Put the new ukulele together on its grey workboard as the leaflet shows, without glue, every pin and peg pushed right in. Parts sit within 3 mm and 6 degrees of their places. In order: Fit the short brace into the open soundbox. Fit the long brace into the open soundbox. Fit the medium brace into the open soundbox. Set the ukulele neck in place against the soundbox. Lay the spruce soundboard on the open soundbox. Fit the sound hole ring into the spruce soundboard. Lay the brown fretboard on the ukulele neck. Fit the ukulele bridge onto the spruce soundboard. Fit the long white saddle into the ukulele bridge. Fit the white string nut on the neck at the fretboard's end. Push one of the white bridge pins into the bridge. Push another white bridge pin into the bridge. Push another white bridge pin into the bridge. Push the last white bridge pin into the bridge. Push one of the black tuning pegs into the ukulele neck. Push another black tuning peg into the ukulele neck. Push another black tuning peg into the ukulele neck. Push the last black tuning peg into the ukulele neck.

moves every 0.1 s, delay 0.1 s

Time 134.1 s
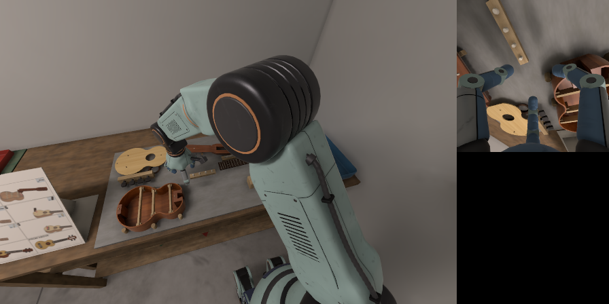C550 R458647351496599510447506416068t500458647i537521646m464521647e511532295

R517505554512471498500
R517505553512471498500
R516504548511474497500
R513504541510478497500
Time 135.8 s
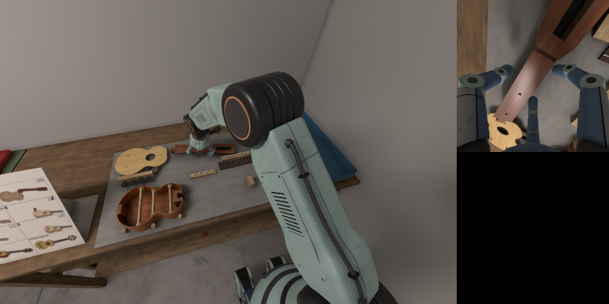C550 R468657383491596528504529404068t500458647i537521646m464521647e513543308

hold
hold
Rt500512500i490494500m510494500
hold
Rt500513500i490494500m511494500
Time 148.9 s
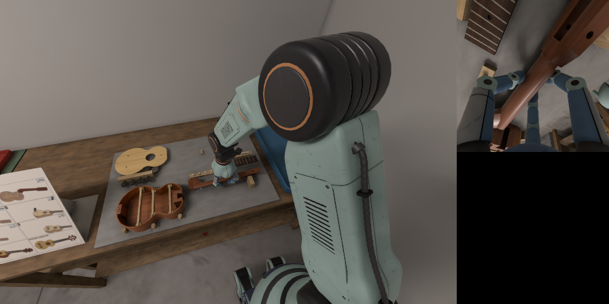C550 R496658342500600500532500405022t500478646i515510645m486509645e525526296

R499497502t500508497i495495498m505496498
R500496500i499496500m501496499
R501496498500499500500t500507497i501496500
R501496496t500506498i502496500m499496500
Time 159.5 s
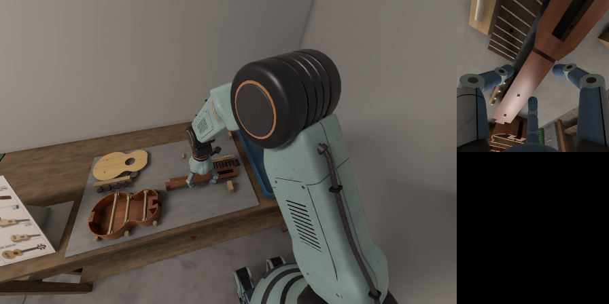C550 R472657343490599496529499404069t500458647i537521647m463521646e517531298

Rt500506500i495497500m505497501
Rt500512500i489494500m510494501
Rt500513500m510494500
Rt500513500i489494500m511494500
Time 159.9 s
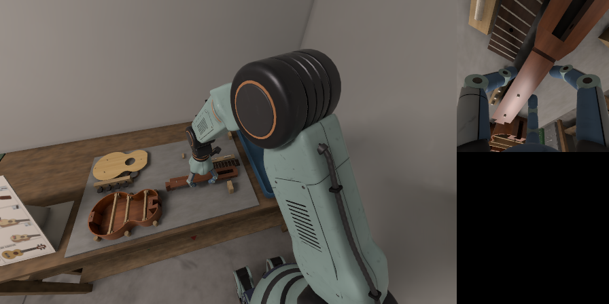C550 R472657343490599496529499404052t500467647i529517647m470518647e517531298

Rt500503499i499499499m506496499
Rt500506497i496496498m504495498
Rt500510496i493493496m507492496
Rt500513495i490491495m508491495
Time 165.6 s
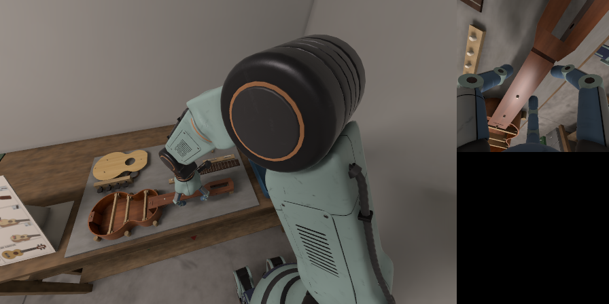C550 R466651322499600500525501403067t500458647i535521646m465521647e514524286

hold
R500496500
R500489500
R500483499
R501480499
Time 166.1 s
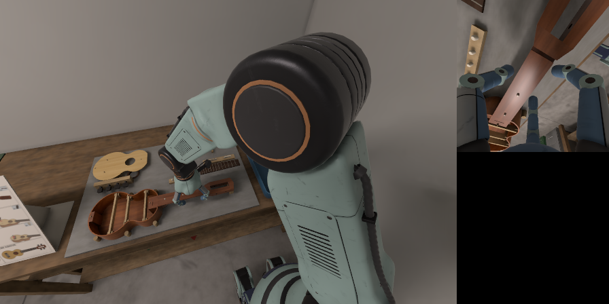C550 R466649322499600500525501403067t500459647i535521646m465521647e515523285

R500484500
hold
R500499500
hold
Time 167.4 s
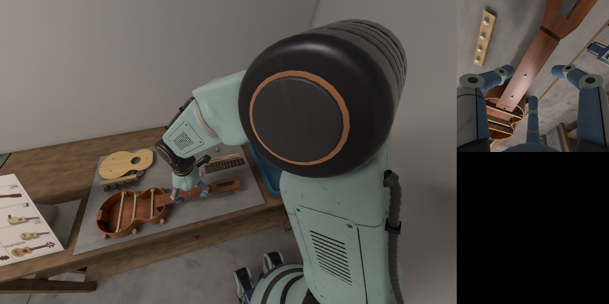C550 R466643322499600500525501403067t500459647i535521646m465521647e518521282

R499500500 B500531500
B500534500
B500535500
B501536500
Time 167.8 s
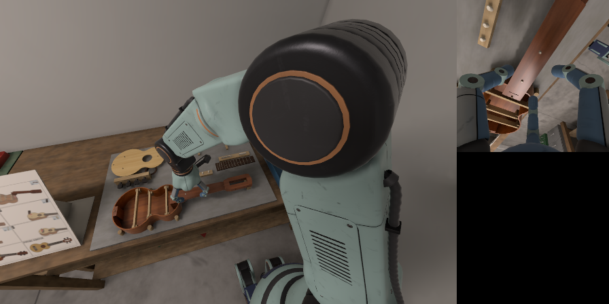C550 R466643322499600500525501403067t500459647i535521646m465521647e516521282

B501536500
B500537500
B500537500
B500536500
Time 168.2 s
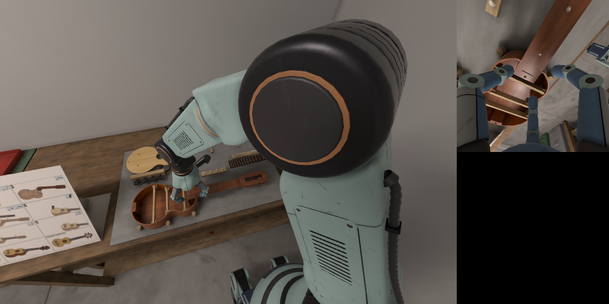C550 R466643322499600500525501403067t500459647i535521646m465521647e516521282

B500534500
B500533500
B500530500
B500528500
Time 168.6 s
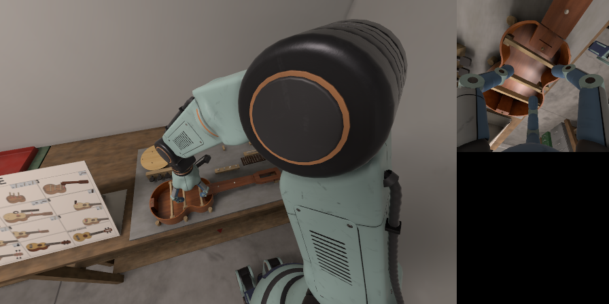C550 R466643322499600500525501403067t500459647i535521646m465521647e518521282

B500524500
B500521500
B500517500
B500513501
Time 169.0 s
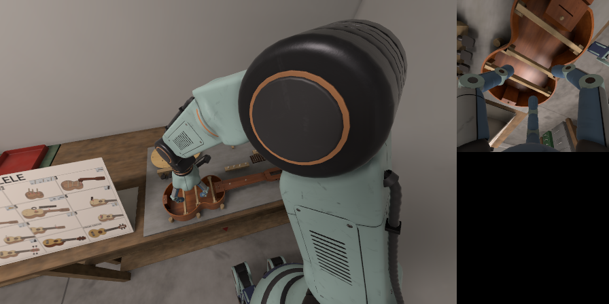C550 R466643322499600500525501403067t500459647i535521646m465521647e518521282

B500508501
B500504500
hold
hold
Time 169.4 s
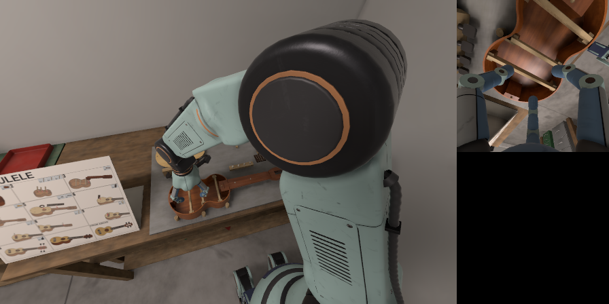C550 R466643322499600500525501403067t500459647i535521646m465521647e518521282

hold
hold
R500500504500508500500t500499500i501500500m499500500
R500500509500517500500
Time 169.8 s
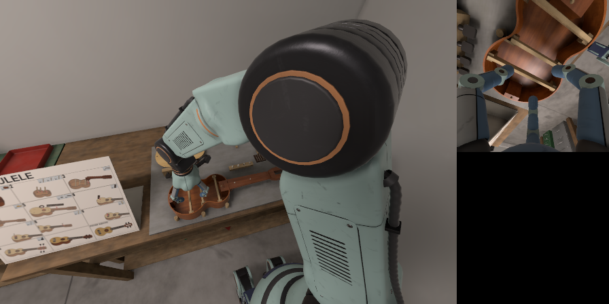C550 R466643322499600500523501403067t500459647i535521646m465521647e518521282

R500501514499527500500
R500502519499538500500
R499501523500545500500
R499501525500549500500
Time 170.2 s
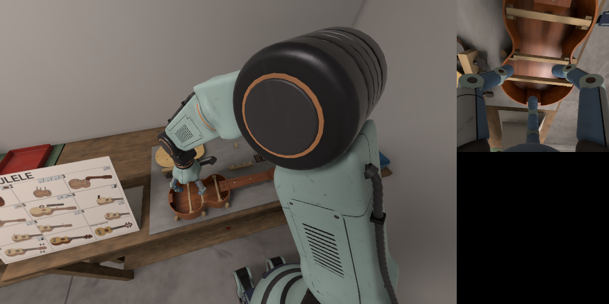C550 R466643331499600500467500406068t500458647i536521646m464521647e517524286

R500502526499551500500
R500502526499551500500
R500501526500551500500
R499501526500551500500
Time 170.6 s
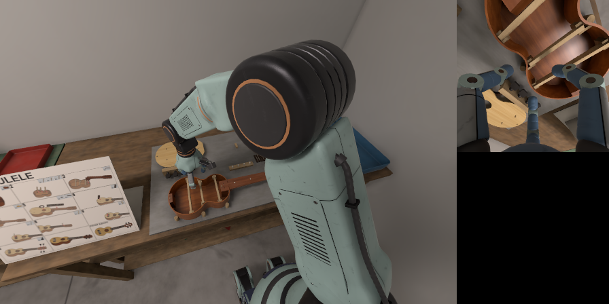C550 R466644341499600499415499448068t500458647i536521646m464521647e515527291

R499501526500551500500
R499502526500551500500
R500502526500552500500
R500501525500551500500
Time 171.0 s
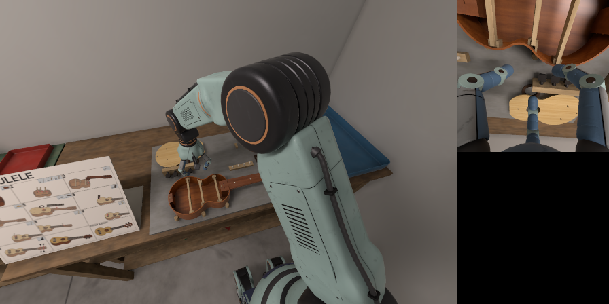C550 R466645354500600500405500532068t500458647i536521646m464521647e513533298

R500501526500552500500
R499501526500551500500
R499502525500551500500
R500502525500551500500
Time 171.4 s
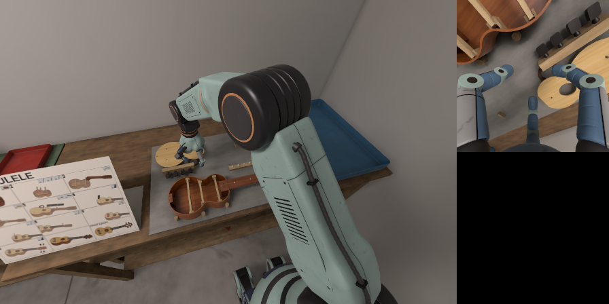C550 R466645365500600499456501590068t500458647i536521646m464521647e512539304

R500502526500551500500
R500501526500551500500
R500501526500551500500
R499502526501551500500
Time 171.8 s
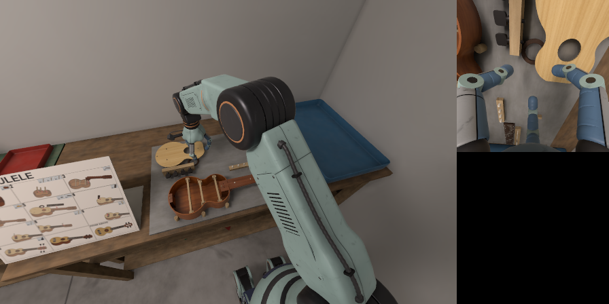C550 R466646375500600499523501597068t500458647i536521646m464521647e511545309

R499502526501552500500
R500502525500551500500
R500505523500547500500
R500510520500539500500
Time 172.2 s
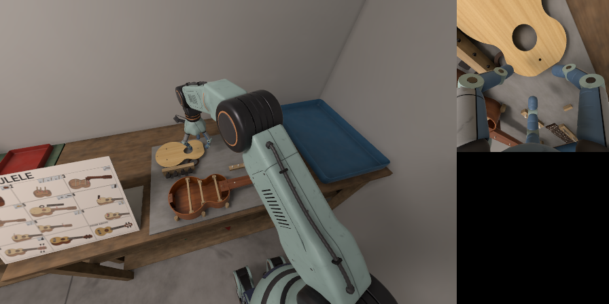C550 R466647387500600499589500546068t500458647i536521646m464521647e509557317

R500514512500524500500
R499515505501510500500
R499509501
hold
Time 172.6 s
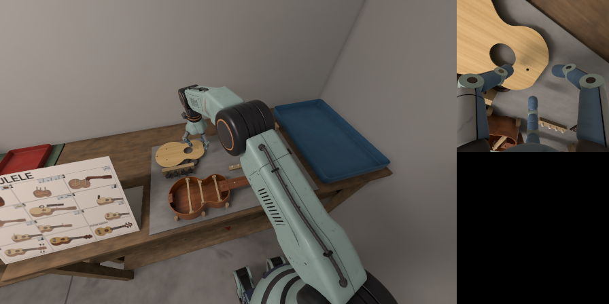C550 R466653391500600499597500525068t500458647i536521646m464521647e508563320

R500500500500500500500
hold
hold
R499507500
R499513500501500500500
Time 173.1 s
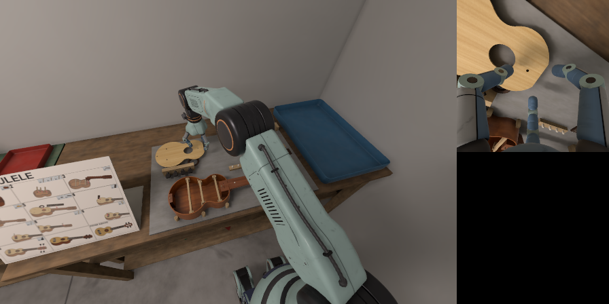C550 R466653391500600499597500525068t500458647i536521646m464521647e508563320

R499513500
R500510500
hold
R500502500
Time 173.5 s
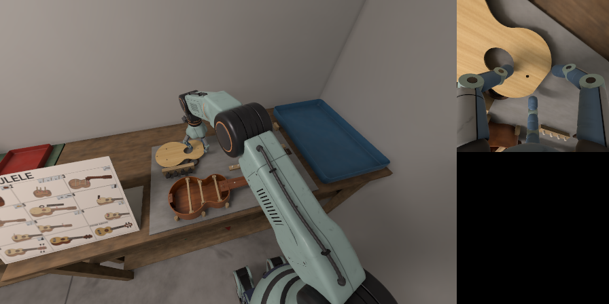C550 R465658391500600500597500525068t500458647i536521646m464521647e508565320

hold
hold
Rt500506500i495497500m505497500
R500501500t500512500i490494500m511494500
Rt500512500i490494500m511494500
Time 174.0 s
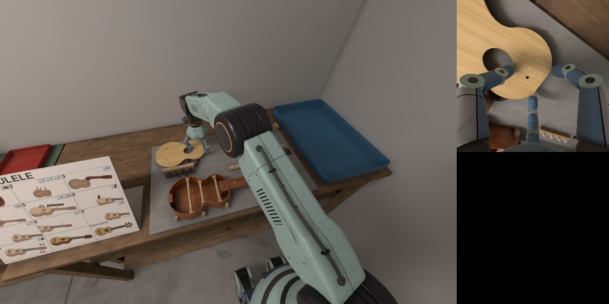C550 R465658391500600500597500525058t500463647i532518646m468519647e508565321

Rt500512500i490494500m511493500
Rt500502499i497498499m504497498
Rt500506497i492495496m508494496
Ri492495496
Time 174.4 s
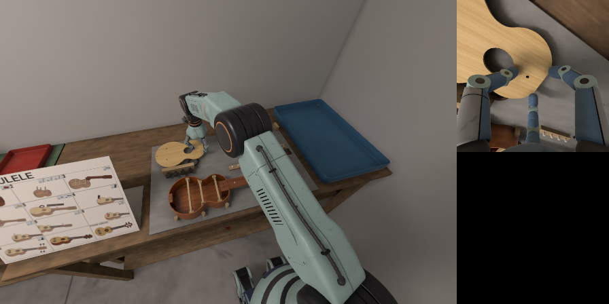C550 R465658391500600500597500525055t500465647i531518648m469519648e508565321

hold
R500500500
R500493500
R501483498
R504473492
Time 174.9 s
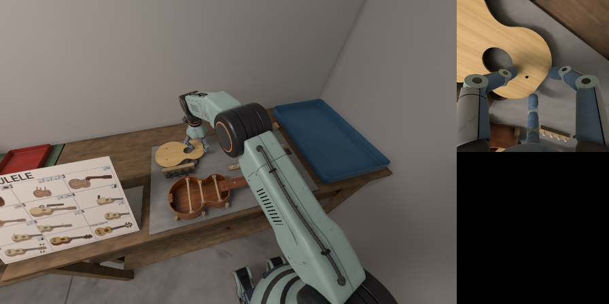C550 R465656391500600500597500525055t500464647i530519646m470518646e508563320

R508469484
R512477474
R516487466
R518494462
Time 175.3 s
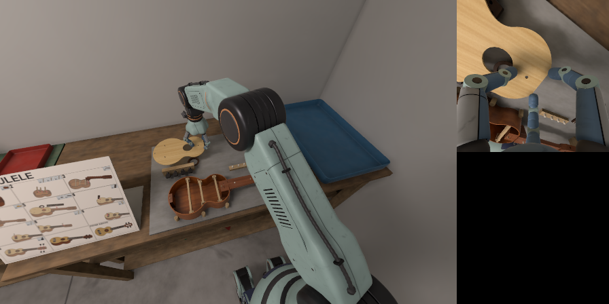C550 R469646382500600501597500525054t500464647i529519646m470518646e513546312

R518497461
R518498461
R518499462499501500500
R518499462
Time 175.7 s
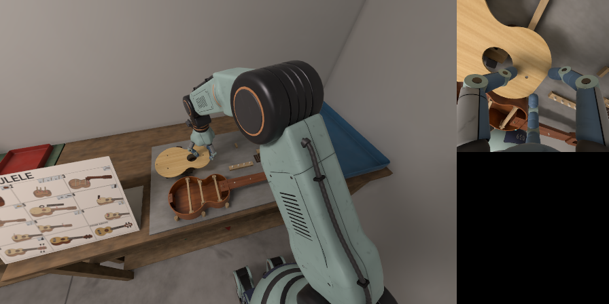C550 R476644367500600501597500525055t500464647i529519646m470518646e517535304

R519498461
R518498462
R517498464499500501500
R514499472
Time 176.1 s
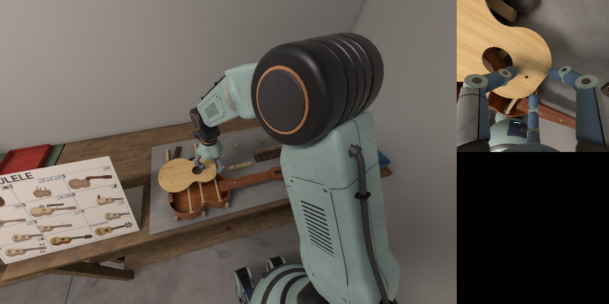C550 R484644350500600501597500524055t500464647i529518646m470519646e523525294

R510499480
R504500490
hold
R500500500
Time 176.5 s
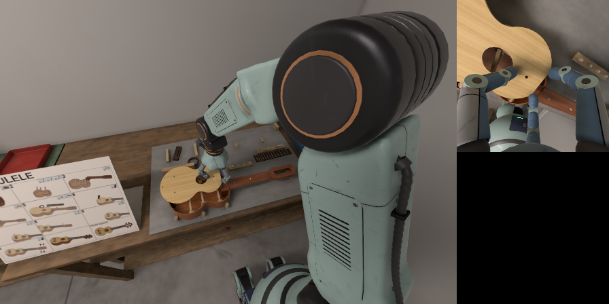C550 R488643340499600500597501524055t500464647i529518646m470519646e527521288

hold
R501500499
R505500496
R510501491499499500500
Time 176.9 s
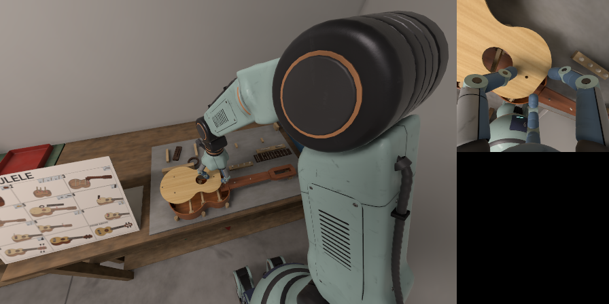C550 R489643340499600500597501524055t500464647i529518646m470519646e527520287

R515502486
R517502484500499501500
R513505488500499501500
R507509493
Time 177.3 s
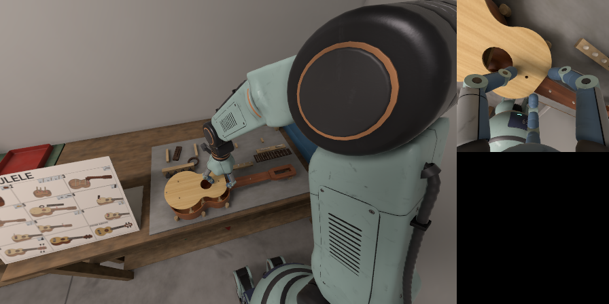C550 R495644334498600499597502526055t500464647i529519646m470519646e531518284

R502508498
R500504500
R500502500
R500502500500500501500
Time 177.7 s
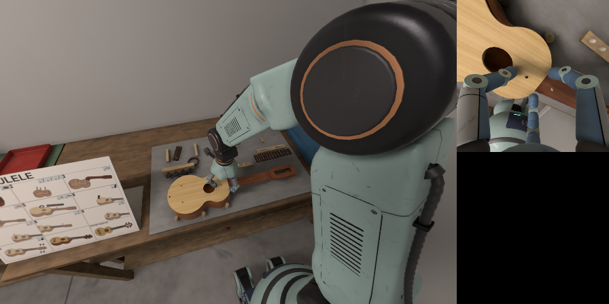C550 R496647333498600499597502526055t500464647i529518646m470519646e530518285

hold
R500501500
R500502500
hold
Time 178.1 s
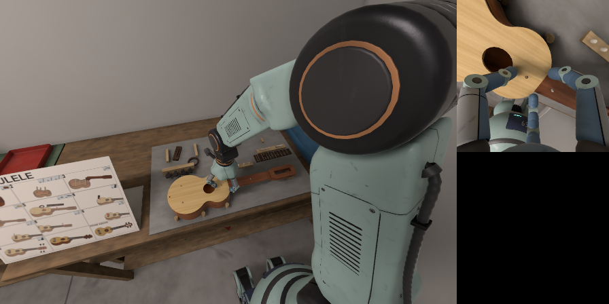C550 R496647333497600499597503526055t500464647i529518646m470519646e530519286

R500501500500499500500
hold
R500500500500500499500
R500500500500501499500
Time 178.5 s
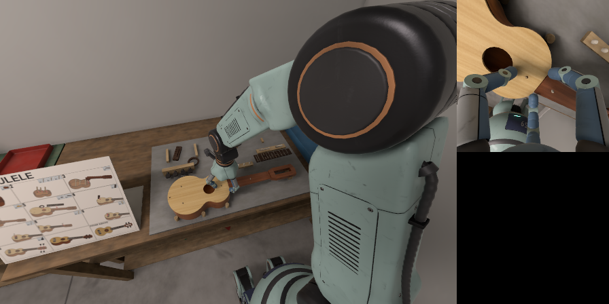C550 R496648333497600499596503527055t500464647i529519646m470518646e530519286

hold
R500500500500499500500
R500501500500499499500
hold
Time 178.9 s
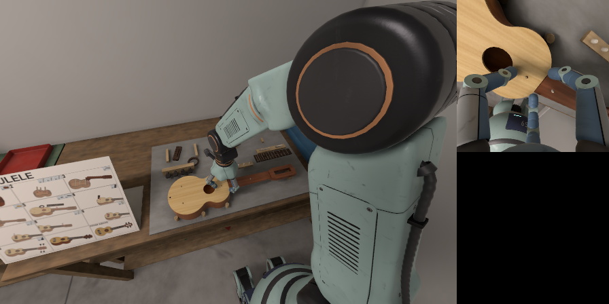C550 R496648333498600499596502527055t500464647i529518646m470518646e530519286

hold
Rm507495498
Rt500505499i497497499m504497499
Rt500500499i502499500m499499500
Rt500497500i505501500m496501500
Rt500496500i506502501m495502500
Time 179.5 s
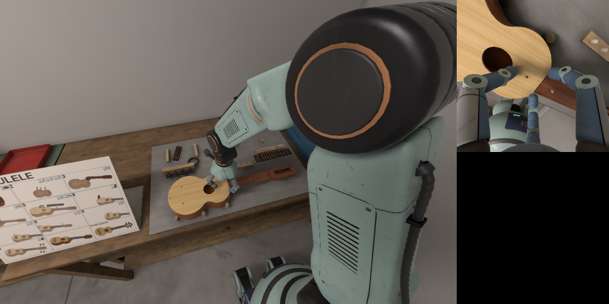C550 R496648333499600499596501527055t500463646i530518646m470518646e529519286

Rt500496500m495502500
Rt500496500
Rm499500500
Rt500498501
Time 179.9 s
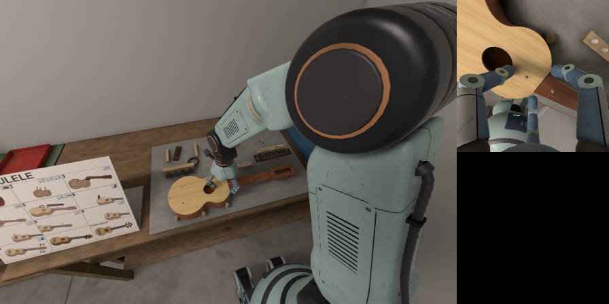C550 R496648333499600499596501527066t500458647i535520647m465520646e529519286

Rt500500501
R500499500t500501500
R499494500t500502500
R498489502
R491487509500498500500t500501500
R481489519500495500500
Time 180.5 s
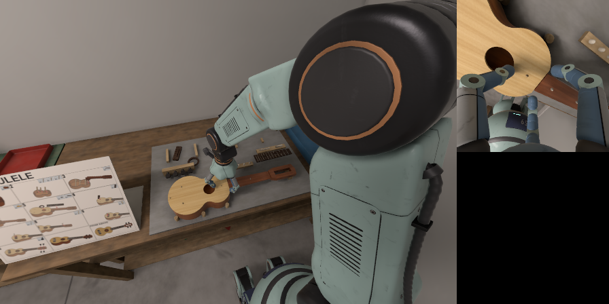C550 R496646333499600499596501527065t500460647i535520647m465520646e530518285

R470497530500493500500
R463504537500491499500
R459507540501490499500
R458508540501490500500
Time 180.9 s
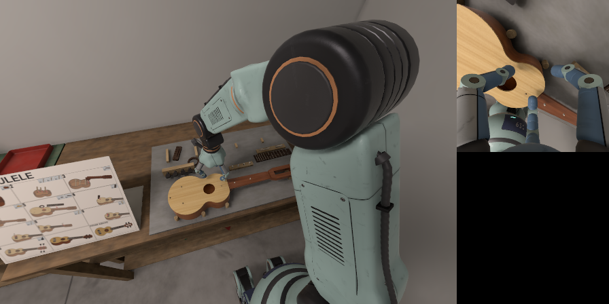C550 R484644345500600499593500537065t500460647i535520647m465520646e523524292

R459507541501489501500
R460508541501489501500
R465511535501491501500
R471515528501493500500
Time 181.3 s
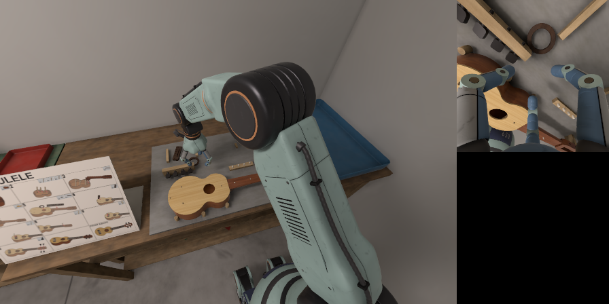C550 R464648365501600499585500553065t500460647i535520647m465520646e509543307

R483516516501496500500
R493515506
R499509502
hold
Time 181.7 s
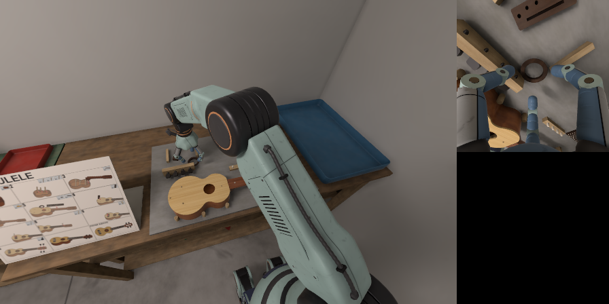C550 R458654371501600500582499557065t500460647i535520647m465520646e506550310

hold
hold
R500505500t500505500i495497500m504498500
R500510500
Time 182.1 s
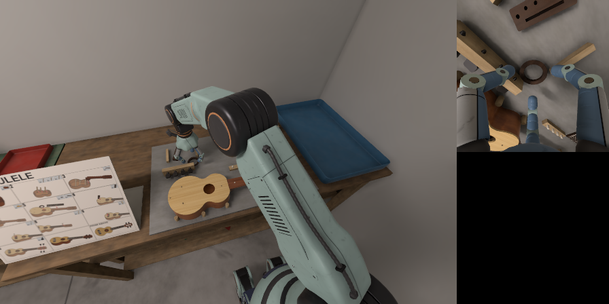C550 R458655371501600500582500557065t500460647i535520647m465520646e505550310

R501512500t500505500i495497500m504498500
R501511500t500504500i496498500m504498500
R500509500500499501500t500502500i498499500m501500500
R500507500t500506499i493496498m506496499
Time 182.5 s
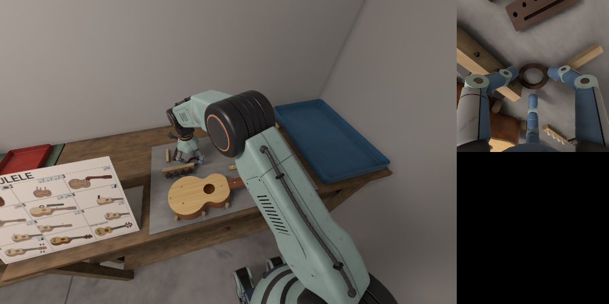C550 R458660371500600500582500557052t500467647i529517647m470517646e505553312

R500504500500500500500t500501500i499499500m502499500
hold
hold
hold
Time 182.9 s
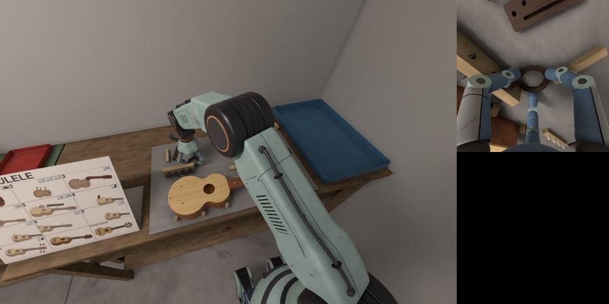C550 R458661371500600500582500557048t500468647i527516647m472516646e505553312

Rt500512500i489494500m510494500
hold
Rt500508500i500500499m511494500
Rt500503499i495497498m504498499
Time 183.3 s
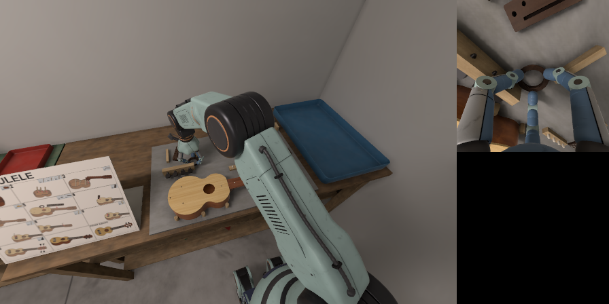C550 R458660371500600500582500557039t500475648i524514648m474515648e504553312

Rt500506497i491495496m508496496
Rt500509496i486492495m511493494
Rm512493495
hold
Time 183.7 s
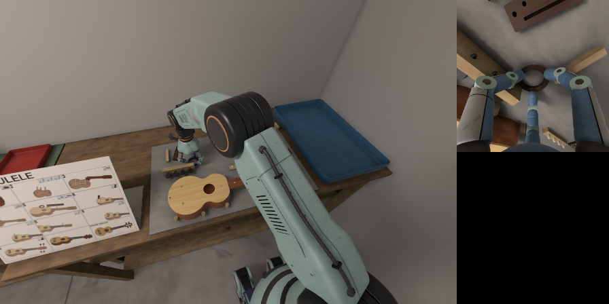C550 R458661371500600500582500557039t500475647i524514647m474515647e505553312

R500498500
R500491500
R500482500
R500474499
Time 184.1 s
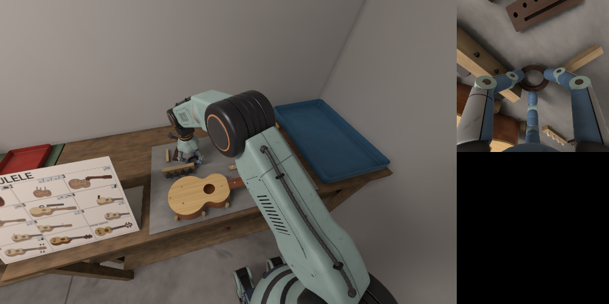C550 R458657371500600500582500557039t500475647i524515648m474514647e505551311

R502471496
R505470491
R510476483
R514487474
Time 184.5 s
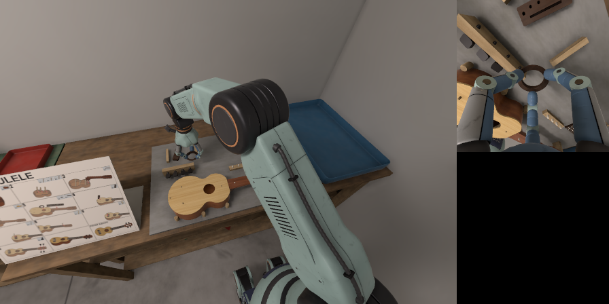C550 R460644367500600500582500557039t500475647i524515648m474514647e509542305

R517495469
R518498468
R518500467499501500500
R518500467
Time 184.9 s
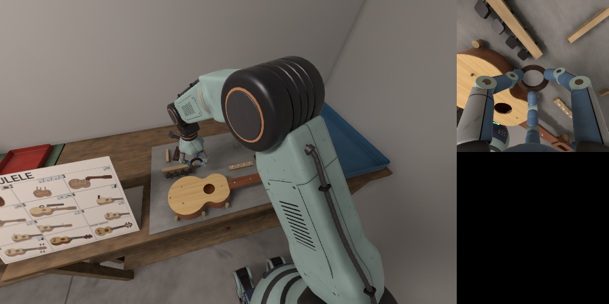C550 R467643355500600500582500557039t500475647i524515648m474514647e514533299

R517499467
R517499468
R518500468
R518500468
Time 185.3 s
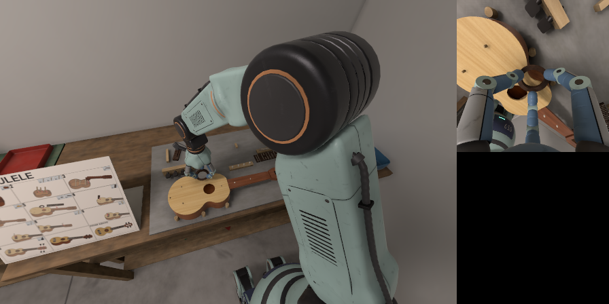C550 R475643340499600500583500556039t500475647i524515648m474514647e519525291

R515500472
R511500479
R506500487
hold
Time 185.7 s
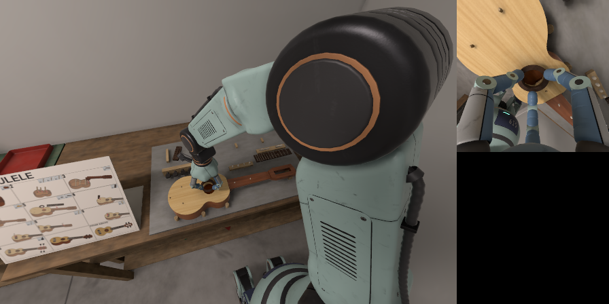C550 R481643329499600500583500557039t500475647i524515648m474514647e525519283

R500500500
hold
hold
R501504500501501499500
